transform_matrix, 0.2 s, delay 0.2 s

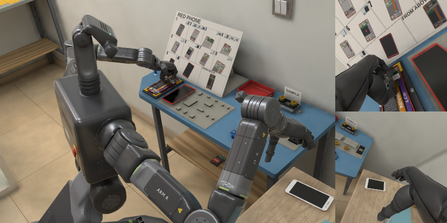R 429 -425 248, 0 0 -100, 100 0 0, 96, tips 15 -12 123, 21 106 124, 4 106 125, -13 107 122, -28 104 102. L 481 422 11, 8 2 -100, -95 -29 -9, 1, tips 17 -34 106, 19 -56 108, 6 -44 64, -10 -42 57, -22 -41 52. Base. Camera -128 -988 993, 30 74 -60, 88 -45 -12
right matrix: 0.000 1.000 -0.002 0.429 1.000 0.000 0.001 -0.425 0.001 -0.002 -1.000 0.248; gripper: 0.096; thumb: 0.015 -0.012 0.123; index: 0.021 0.106 0.124; middle: 0.004 0.106 0.125; ring: -0.013 0.107 0.122; little: -0.028 0.104 0.102
left matrix: 0.287 -0.954 0.083 0.481 -0.958 -0.286 0.021 0.422 0.003 -0.085 -0.996 0.011; gripper: 0.001; thumb: 0.017 -0.034 0.106; index: 0.019 -0.056 0.108; middle: 0.006 -0.044 0.064; ring: -0.010 -0.042 0.057; little: -0.022 -0.041 0.052
base: 0.000 0.000 0.000

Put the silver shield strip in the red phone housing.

right matrix: 0.000 1.000 -0.001 0.429 1.000 0.000 0.002 -0.425 0.002 -0.001 -1.000 0.248
left matrix: 0.333 -0.940 0.078 0.481 -0.943 -0.331 0.030 0.423 -0.002 -0.084 -0.996 0.007; gripper: 0.000; thumb: 0.017 -0.037 0.106; index: 0.020 -0.053 0.106; middle: 0.006 -0.045 0.065; ring: -0.011 -0.042 0.057; little: -0.021 -0.041 0.053
